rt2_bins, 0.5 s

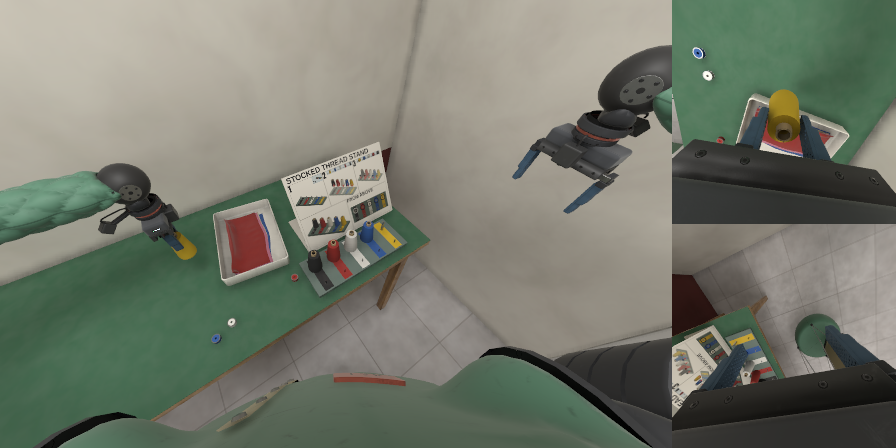R 442 -514 413, 0 0 -100, -95 -30 0, 110. L 576 389 214, 0 0 -100, 90 43 0, 42. Base. Head -8 50. Camera 133 -11 746, 63 -9 -77, -14 -99 0

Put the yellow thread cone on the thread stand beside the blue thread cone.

0 129 127 128 128 128 128 0 122 40 132 128 128 128 170 128 128 128 128 128
